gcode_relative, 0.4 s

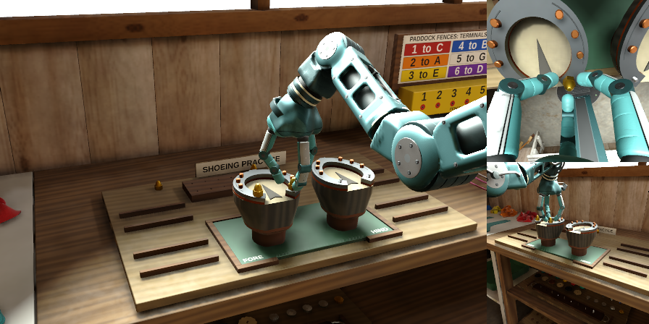R 649 -18 1036, 0 0 -100, -68 -73 0, 30, tips 0 -23 152, 20 12 152, -20 12 152. Base. Camera -52 469 1417, 81 -44 -38, -48 -88 0

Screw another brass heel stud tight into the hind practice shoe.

G91 G1 X6.1 Y26.7 Z20.8 A0.1 B0.0 C-13.2 S31.3
